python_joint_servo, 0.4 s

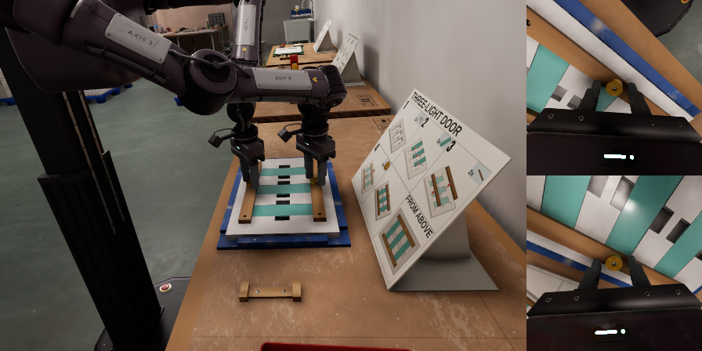R joints 53 -6 -55 38 -76 -50 84, 525 33 49, -1 0 -100, -53 85 1, 44. L joints 89 8 -131 103 -49 -9 -146, 346 37 49, 0 -1 -100, -53 85 0, 44. Torso joints 805. Base. Camera 465 -772 489, -9 88 -46, 99 5 -9
right.servo_j([0.930, -0.111, -0.966, 0.658, -1.323, -0.869, 1.459])
right.gripper.move(0.044)
left.servo_j([1.560, 0.144, -2.294, 1.796, -0.855, -0.164, -2.555])
left.gripper.move(0.044)
torso.move(0.805)
base.move(0.000, 0.000, 0.000)

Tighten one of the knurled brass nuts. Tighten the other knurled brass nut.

right.servo_j([1.017, 0.012, -1.145, 0.900, -1.460, -0.678, 1.662])
right.gripper.move(0.060)
left.servo_j([1.646, 0.229, -2.258, 1.919, -0.896, -0.165, -2.479])
left.gripper.move(0.059)
torso.move(0.806)
